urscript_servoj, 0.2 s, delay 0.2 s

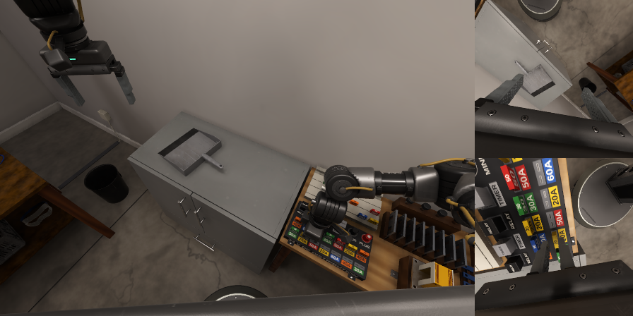R joints 57 42 -99 111 -68 -34 98, 354 -266 69, 0 0 -100, -83 55 0, 18. L joints 132 28 -129 93 -72 36 148, 552 288 507, 0 0 -100, 0 100 0, 110. Torso joints 916. Base. Camera 126 -4 805, 62 -3 -79, -5 -100 0
servoj([0.9893, 0.7309, -1.7255, 1.9362, -1.1807, -0.5895, 1.7019]) # right
rq_move(214) # right
servoj([2.3082, 0.4841, -2.2549, 1.6198, -1.2529, 0.6237, 2.5819]) # left
rq_move(0) # left
set_torso([0.916])
set_base([0.000, 0.000, 0.0000])

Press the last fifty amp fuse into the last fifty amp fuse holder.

servoj([1.0214, 0.9116, -1.6825, 1.9085, -1.1348, -0.4853, 1.4880]) # right
rq_move(207) # right
servoj([2.3079, 0.4833, -2.2547, 1.6192, -1.2529, 0.6238, 2.5821]) # left
set_base([0.000, 0.000, -0.0005])
